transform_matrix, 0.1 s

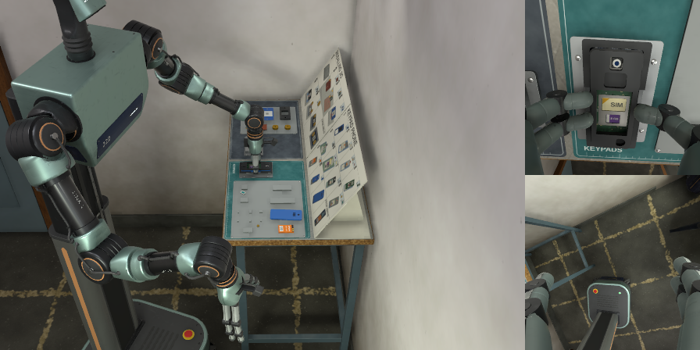R 564 -251 1113, 21 21 -96, 3 -98 -21, 126, tips 0 -75 146, 12 74 147, -12 74 147. L 285 556 840, 0 1 -100, 35 -94 -1, 39, tips 0 29 128, 12 -26 129, -12 -26 129. Base. Camera 894 -1012 2269, -26 70 -66, 94 34 -1
right matrix: 0.978 0.034 0.207 0.564 -0.010 -0.978 0.210 -0.251 0.210 -0.208 -0.955 1.113; gripper: 0.126; thumb: 0.000 -0.075 0.146; index: 0.012 0.074 0.147; middle: -0.012 0.074 0.147
left matrix: 0.939 0.345 0.000 0.285 0.345 -0.938 0.015 0.556 0.005 -0.014 -1.000 0.840; gripper: 0.039; thumb: 0.000 0.029 0.128; index: 0.012 -0.026 0.129; middle: -0.012 -0.026 0.129
base: 0.000 0.000 0.000

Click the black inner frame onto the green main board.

right matrix: 0.978 0.034 0.208 0.566 -0.010 -0.978 0.209 -0.249 0.210 -0.206 -0.956 1.113
left matrix: 0.938 0.346 -0.002 0.286 0.346 -0.938 0.008 0.556 0.001 -0.008 -1.000 0.840; gripper: 0.035; thumb: 0.000 0.027 0.129; index: 0.012 -0.025 0.130; middle: -0.012 -0.025 0.130
